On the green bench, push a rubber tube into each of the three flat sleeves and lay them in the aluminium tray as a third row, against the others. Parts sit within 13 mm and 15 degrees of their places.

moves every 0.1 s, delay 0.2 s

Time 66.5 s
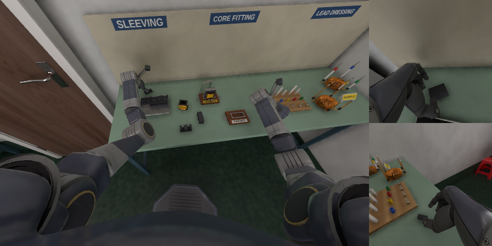C557 R633647361545574549574499433016t515525625i515569626m506543574r490540566l479539559e593614277 L437651412527594520558501418030t516484607i516422608m506456574r490460566l479461560e459610304 E504557

R505519506 L504520501
R504516504501499501500t500505500i500494500 L503517501
R502512502t500506500 L501513499
R501509499500500500500t500506500i501493500 L500508498500500500500t500496500i500503500
R500505499t500505500i501493500 L500504499t500495500i500504500
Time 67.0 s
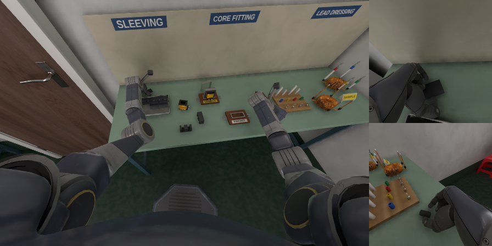C557 R635657364545574550574500433009t515530625i515564626m507543574r490540566l479539559e591614279 L439661412528594520559500419029t516484607i516422608m506456574r490460566l479461560e458610304 E504557

Rt500505500i501493500 L500502499i501505500
R500501499t499501499i500497499 L500501499t501497500i501505500
Rt500506498i501494498m500500499r500500499 L500501499i501505500
Rt500510497i501491497m500500497r500500497l500500497 Lt500498500i500505500
Rl501500497 Lt499501499i500501499
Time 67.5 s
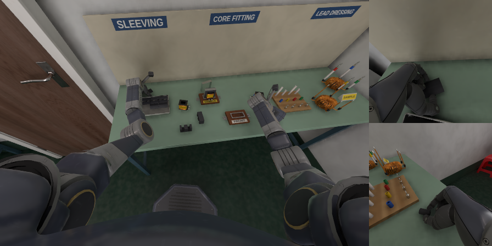C557 R636657364545574550574500433005t516531625i516559626m506543574r490540566l479539559e591614280 L439662413528594520559500419021t517479607i517429608m506456574r490460566l479461560e458610305 E504557

Ri501491497m500500497r500500497 Lt499498499i500503499m500500498r500499498l500499498
Rm500500497r500500497l501501498 Lm500500497r500500497l501500497
Rm500500497l500500498 Lt500496499i501504499m500500497r500500497l501500497
Rm500500497r500500497l500500498 Lt500496499i501505499m500500497r500500497l500500498
R499500499m500500497l500500498 Lm500500497r500500497l500500498
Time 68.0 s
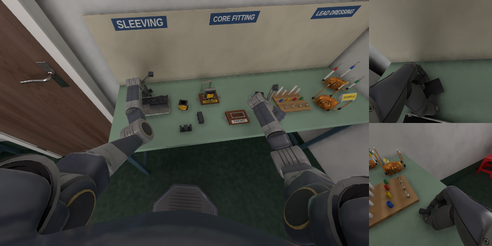C557 R636657364545574550574500433003t516533624i516558626m507544568r490540561l479540555e591614280 L439662413528594520559500419020t517478606i517430608m506456571r490460563l479461557e457610304 E504557

R499495499m500500497r500501497l500501498 L500497499m500500497r500500497l500500498
R498488499 L500494499
R492482499t500507498i501494498m500501498l500501499 L500490499m500500497r500499497l501499498
R483479499500499500500t500505499i501496499m500501500r500502500 L500487498t500498499i500503499m500500497
R474476499500494497500m500500501r500501501l500500501e502501496 L500485497t500498500m500499498r500499499l500499499
